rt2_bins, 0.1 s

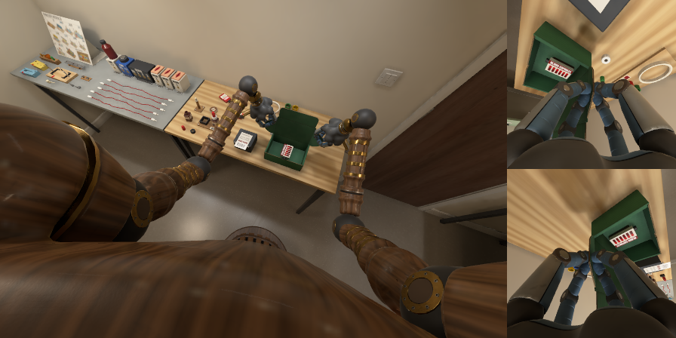R 728 -186 191, 30 28 -91, -2 96 29, 7, tips 0 -14 178, 11 0 179, 2 13 178, -10 0 178. L 767 110 191, 21 -35 -91, 27 92 -29, 8, tips 0 13 178, 11 -1 178, 2 -14 177, -10 0 178. Base. Camera 99 16 944, 42 12 -90, 27 -96 0

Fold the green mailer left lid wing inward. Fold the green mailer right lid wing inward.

0 126 130 128 128 128 114 255 128 128 128 128 128 128 128 128 128 128 128 128 126 126 128 128 128 142 255 128 128 128 128 128 128 128 128 128 128 128 128 128 128 128
